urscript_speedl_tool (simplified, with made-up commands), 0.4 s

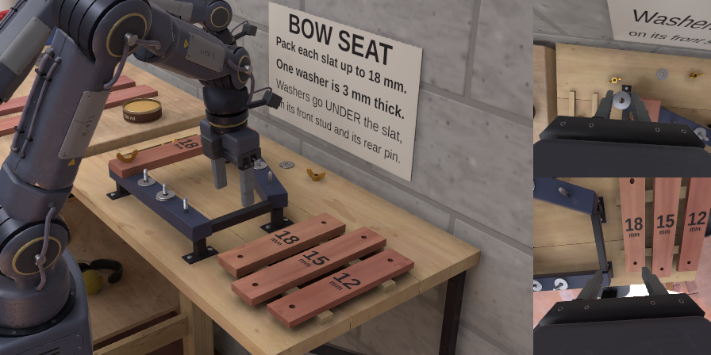R -60 592 1129, 5 100 4, 60 1 -80, 70. L -73 609 1585, 20 97 15, 61 0 -79, 32. Base. Camera 735, 0 45 89, 100 1 0

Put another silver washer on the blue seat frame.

right: speedl(in_tool([0.047, 0.223, 0.020, -0.02, -0.06, 0.00]), a=5)
right: rq_move(92)
left: speedl(in_tool([-0.085, 0.203, -0.021, 0.00, 0.00, 0.00]), a=5)
left: rq_move(188)
set_base([0.000, 0.000, 0.000])
